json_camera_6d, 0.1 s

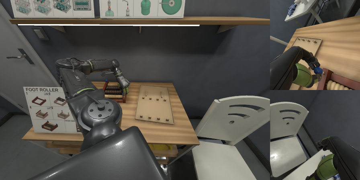R 471 195 113, 0 74 67, 88 -31 35, 96, tips 15 -12 123, 21 106 124, 4 106 125, -13 107 122, -28 104 102. L -91 22 710, 0 74 67, -69 -48 54, 15, tips 15 -32 125, 24 -61 125, 7 -61 125, -10 -43 56, -22 -42 51. Base. Head 62 42. Camera 601, 0 -74 -67
{"right": {"position": [0.471, 0.195, 0.113], "rotation": [-0.468, -0.593, 0.655, 0.884, -0.313, 0.349], "gripper": 0.096, "thumb": [0.015, -0.012, 0.123], "index": [0.021, 0.106, 0.124], "middle": [0.004, 0.106, 0.125], "ring": [-0.013, 0.107, 0.122], "little": [-0.028, 0.104, 0.102]}, "left": {"position": [-0.091, 0.022, 0.710], "rotation": [-0.723, 0.462, -0.514, -0.691, -0.483, 0.538], "gripper": 0.015, "thumb": [0.015, -0.032, 0.125], "index": [0.024, -0.061, 0.125], "middle": [0.007, -0.061, 0.125], "ring": [-0.010, -0.043, 0.056], "little": [-0.022, -0.042, 0.051]}, "base": [0.000, 0.000, 0.000], "head": [1.083, 0.735]}

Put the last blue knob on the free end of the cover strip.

{"right": {"position": [0.471, 0.195, 0.113], "rotation": [-0.468, -0.593, 0.655, 0.884, -0.313, 0.348], "gripper": 0.096, "thumb": [0.015, -0.012, 0.123], "index": [0.021, 0.106, 0.124], "middle": [0.004, 0.106, 0.125], "ring": [-0.013, 0.107, 0.122], "little": [-0.028, 0.104, 0.102]}, "left": {"position": [-0.090, 0.031, 0.718], "rotation": [-0.723, 0.462, -0.514, -0.691, -0.483, 0.538], "gripper": 0.000, "thumb": [0.016, -0.040, 0.122], "index": [0.023, -0.055, 0.123], "middle": [0.006, -0.058, 0.124], "ring": [-0.010, -0.043, 0.056], "little": [-0.021, -0.041, 0.051]}, "base": [0.000, 0.000, 0.000], "head": [1.082, 0.734]}
